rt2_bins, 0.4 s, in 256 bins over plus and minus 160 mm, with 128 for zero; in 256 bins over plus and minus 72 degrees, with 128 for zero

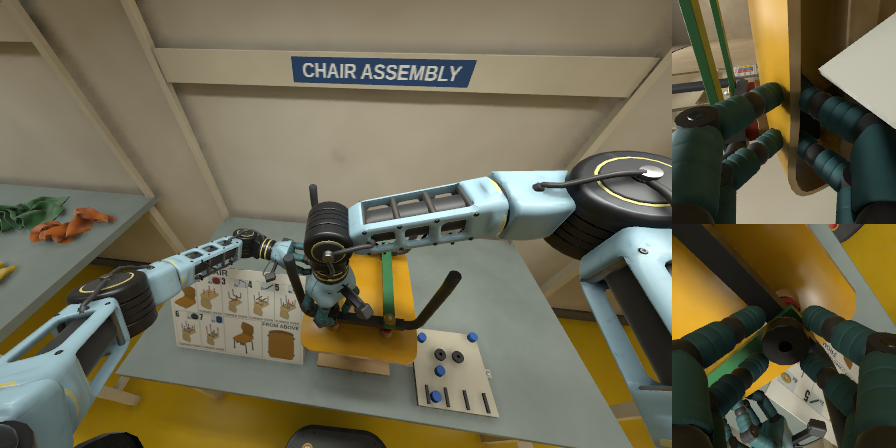R 347 34 1058, 0 -1 -100, -72 69 0, 23, tips 19 -19 131, 19 20 132, -19 19 131, -19 -19 131. L 512 89 979, -11 -98 -17, 10 16 -98, 1, tips 19 10 130, 19 -7 130, -19 -7 131, -19 11 130. Base. Camera 137 8 1502, 72 6 -70, 8 -100 0

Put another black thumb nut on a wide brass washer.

0 146 100 158 128 128 148 203 128 128 128 128 128 128 128 128 128 128 128 128 128 128 128 128 128 128 255 128 128 128 128 128 128 128 128 128 128 128 128 128 128 128
